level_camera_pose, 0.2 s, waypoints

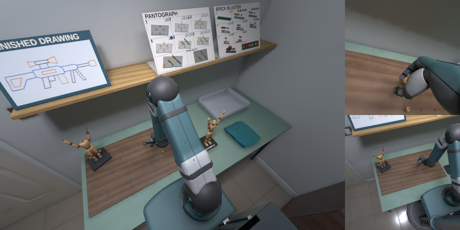R -148 793 473, -34 94 -6, -7 3 100, 13, tips 15 27 124, 15 67 126, 7 43 74. Base. Head -28 47. Camera 947, 0 73 68, 100 0 0
R463698368466594494493503600013t500500500i500500500m500500500 B500500500 E500500

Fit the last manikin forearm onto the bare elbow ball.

R473709369468595498498502600013i499500500
